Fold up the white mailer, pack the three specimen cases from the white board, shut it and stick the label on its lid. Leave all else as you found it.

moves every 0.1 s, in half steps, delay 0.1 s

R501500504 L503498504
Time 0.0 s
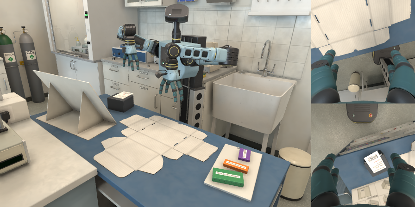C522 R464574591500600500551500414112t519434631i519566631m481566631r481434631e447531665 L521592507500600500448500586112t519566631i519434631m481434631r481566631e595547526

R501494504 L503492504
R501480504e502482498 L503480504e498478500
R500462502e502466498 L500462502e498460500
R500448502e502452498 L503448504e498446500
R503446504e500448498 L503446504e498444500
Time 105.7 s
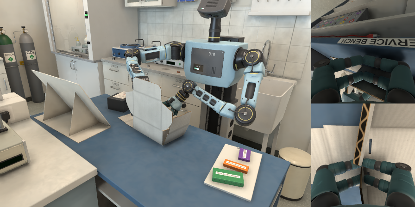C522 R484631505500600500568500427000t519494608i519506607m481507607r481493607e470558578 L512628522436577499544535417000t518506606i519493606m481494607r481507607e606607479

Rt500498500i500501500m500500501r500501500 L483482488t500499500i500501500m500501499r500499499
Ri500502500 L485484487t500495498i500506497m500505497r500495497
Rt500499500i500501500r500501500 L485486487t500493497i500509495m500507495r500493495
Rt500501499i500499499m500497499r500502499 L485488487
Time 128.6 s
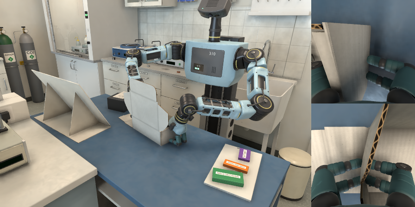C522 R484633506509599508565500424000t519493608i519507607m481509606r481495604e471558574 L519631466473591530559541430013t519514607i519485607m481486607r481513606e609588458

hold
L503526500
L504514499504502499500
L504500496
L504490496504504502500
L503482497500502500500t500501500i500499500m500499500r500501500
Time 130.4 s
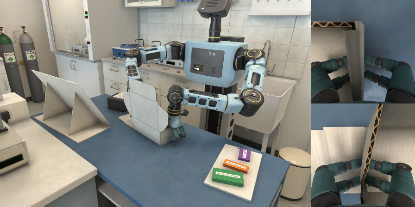C522 R484633506509599509565500424000t519493608i519506607m481509606r481495604e471558575 L520630464497600503563505423013t519509609i519480609m481481609r481509610e598582458

Lt500489492i500515490m500515490r500488488
Lt500487490i500519485m500519485r500484483
Lt500491493i500515488m500516488r500486486
Li500514489r500486488
L501496501t500492494
L501494501
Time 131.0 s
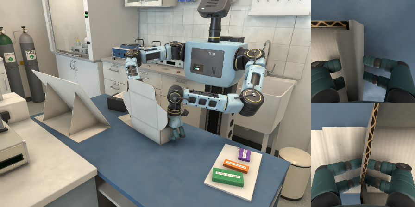C522 R484633506510599508565500424000t519493608i519506607m481509606r481495605e471558575 L520630464497600503563505423003t519505606i519486606m481486607r481505606e598582458

L501490501
L501488501
hold
hold
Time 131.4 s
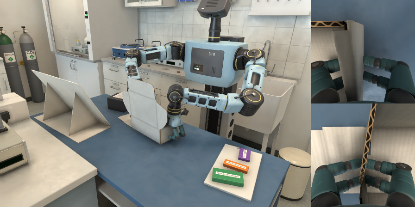C522 R484633506510599508565500424000t519493608i519506607m481509606r481495605e471558575 L520629464497600503563505423003t519505606i519486606m481486607r481505606e598582458

hold
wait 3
L503506500
L503514500
L503520500
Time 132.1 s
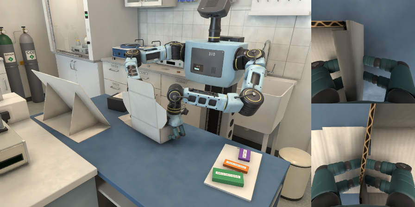C522 R484633506510599508565500424000t519493608i519506607m481509606r481495605e471558575 L520629464497600503563504423003t519505606i519486606m481486607r481505606e598581458

L501520501
L501520501
L501520501m500515488r500487489
hold
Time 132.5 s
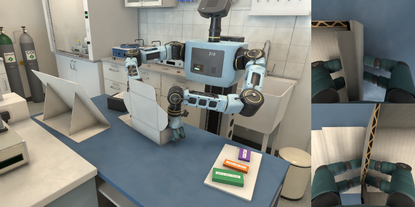C522 R484633506509599508565500424000t519493608i519506607m481509606r481495605e471558575 L520631464496600503563505423003t519505606i519486606m481486606r481505606e598582458

hold
Lr500487488
hold
L501518501
hold
Lt500493496i500513492m500513491r500488491
L501520501t500494496i500511493m500511492r500490492
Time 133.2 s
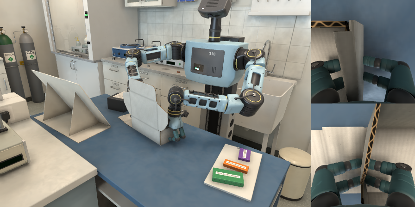C522 R484633506509599508565500424000t519493608i519506607m481509606r481495605e471558575 L520632464496600503563505423003t519504605i519486605m481487606r481505605e598582458

L501524501t500495498i500509495m500510494r500491494
L501526501r500492494
L501528501t500496499i500508496m500509495r500492495
Li500507497m500508496r500493496
hold
Lt500497500m500507497r500494497
Li500507498
hold
Lm500507498r500494498
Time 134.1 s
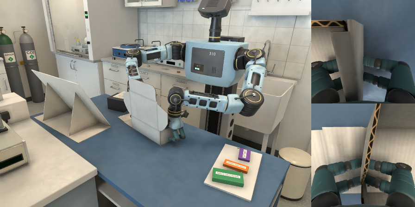C522 R484633506509599508565500424000t519493608i519506607m481509606r481495605e471558574 L520632464496600504563505423003t519505604i519485604m481486604r481505604e598583458

Rt500504497i500493495m500495497r500503499 L501524501t500496500i500508497m500509497r500492497
R501502499t500501499i500498498m500498499r500501499 L500516503501498499500t500493497i500512493m500513493r500489493
Rt500499500i500501500m500501500r500499500 L498510504504498502500r500488492
R503500497t500497500i500503500m500503500r500497500 L498504507515498510500i500513493m500513492
R503500497t500497500i500503500m500504500r500497500 L497502508526500519500
R504498496i500503500 L497500508533500527500
Rm500501500 L497500508536500530500i500513491m500514491
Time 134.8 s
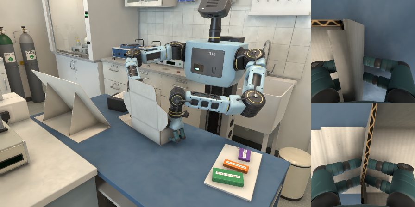C522 R484633506510599509565500424002t519490608i519508607m481511606r481493605e471558574 L520632464493599508563511423003t519505605i519486605m481486605r481505605e601584458

Ri500501500r500499500 L497502508537500531500
L497504508536500530500t500492495i500514489m500515489
Rm500501502 L498510507527500524500
L497516506i500514486m500515486r500486489
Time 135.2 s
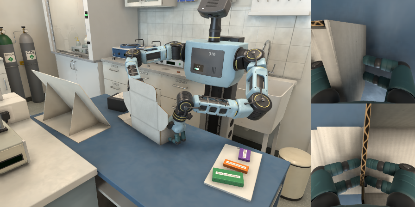C522 R485632505509599508565500424006t519489608i519511607m481511604r481491604e471558574 L519631466478594527560535428005t519506606i519485608m481486608r481506606e607587458

Rm500502503 L498522504
L498526504i500514488m500515487
Rm500503504r500499502
Rt500499500
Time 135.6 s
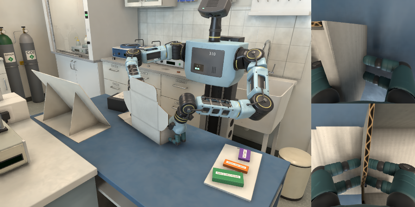C522 R485631505509599508565500424006t519489608i519511607m481511604r481491604e471558574 L519631466475592530559539429006t519507606i519485608m481486608r481507606e608587458

L498526504
Rm500503505
Rm500504505
Rr500499503
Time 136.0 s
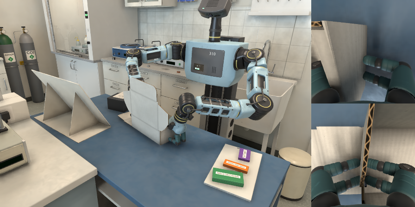C522 R485631505509599508565500424007t519488608i519511607m481511605r481491604e471558574 L519631466475592529559538429005t519507606i519485608m481486608r481507606e608587458

L498524504t500493495i500511491m500512490r500489492
Rm500505505 L498512504510498507500t500497499i500504497m500504497r500496498
Rm500505505 L498500504507496505500t500501500i500499500m500499500r500501500
L498492504501498501500t500502500i500497500m500497500r500502500
L500488503497498497500t500501500i500499500m500499500r500501500
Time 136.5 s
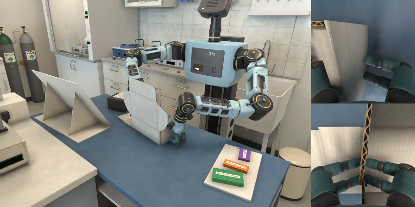C522 R484632505509599508565500424007t519488608i519511607m481512606r481491606e471558574 L518631466475592529560538429008t519509606i519484608m481485609r481509606e608587458

Rr500500499 L501488501486500488500i500499500
L503490503477500481500t500502502i500501500r500501502
Rr500500498 L503496503470500473500t500500501i500504498m500504497r500499500
Rm500504503 L501498501467500473500t500498499i500507496m500507496r500496498
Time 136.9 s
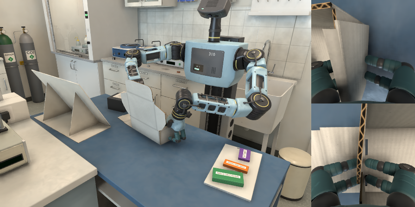C522 R484632505510599508565500424007t519488608i519511607m481512607r481490606e471558574 L519630466482596521562528427012t519511607i519483609m481483609r481510607e606586457

L501500499467498473500t500496498m500507496r500494496
Rm500503502 L501498499468498475500i500505498r500494497
L503498500478500482500i500503499m500503499r500494497
Lt500497499i500502500
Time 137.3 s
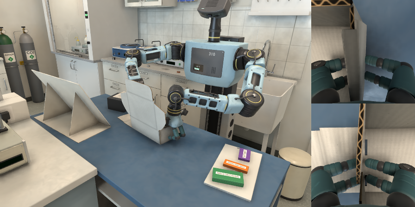C522 R484632505510599508565500424007t519488608i519511607m481513607r481490605e471558574 L519630465496600505565506424006t519509607i519487607m481487607r481509607e599583458

Rm500503501 Lt500497498
hold
Rm500502501 Lr500495496
Lm500503499
Rm500501501
Lr500494495
Lm500502500
Rm500500501 L501506501
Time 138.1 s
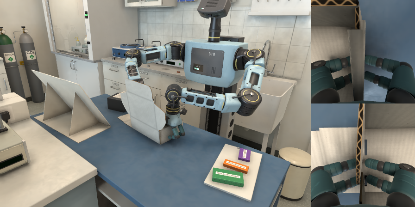C522 R484632505510599508565500424007t519488608i519511607m481513607r481490605e471558574 L519630465499600501565502424006t519509607i519487607m481487607r481508607e596582458

L501512501t500497497i500502500
L501516501
Rm500501500 L501516501
Rm500501500 L501516501
